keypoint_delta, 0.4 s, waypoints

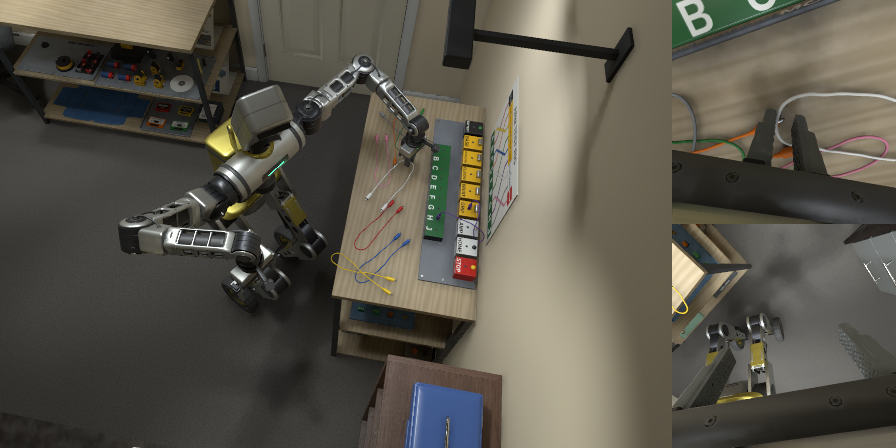R -184 1299 555, 0 100 0, -64 0 -77, 110. L 325 1601 1192, 0 100 0, -65 0 -76, 18. Base. Camera 1634, 2 87 49, 100 -3 0

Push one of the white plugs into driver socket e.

R500500500 L487441485500501500500501500 B500500500
